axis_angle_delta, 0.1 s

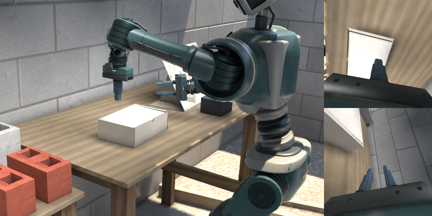R 533 -219 915, 84 53 -9, 8 5 100, 30. L 536 70 941, -1 0 -100, 100 3 -1, 0. Base. Camera -424 1324 1398, 50 -82 -30, -85 -53 4

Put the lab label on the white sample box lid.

right position: -0.1 -0.1 -0.4; rotation: 0.29 -0.31 -0.91 8.3
left position: 0.0 0.0 0.0; rotation: 0.01 -1.00 0.06 0.2; gripper: 0.0
base: 0.0 0.0 0.0
